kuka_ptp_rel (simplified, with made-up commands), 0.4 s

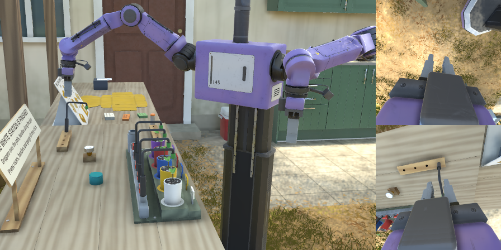R joints 152 41 -57 74 25 -64 -4, 306 -740 214, 5 -4 -100, -74 -67 -1, 28. L joints 152 62 26 105 -39 -94 -21, 474 375 259, 0 0 -100, -96 -27 0, 26. Torso joints 837. Base. Camera 1622 721 626, -82 -50 -28, -53 85 2

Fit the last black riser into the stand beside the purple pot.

R: PTP_REL {A1 -0.93, A2 1.31, A3 0.63, A4 -0.94, A5 -0.18, A6 0.56, A7 -0.34}
L: PTP_REL {A1 0.19, A2 -0.12, A3 0.00, A4 0.29, A5 0.04, A6 -0.03, A7 0.32}
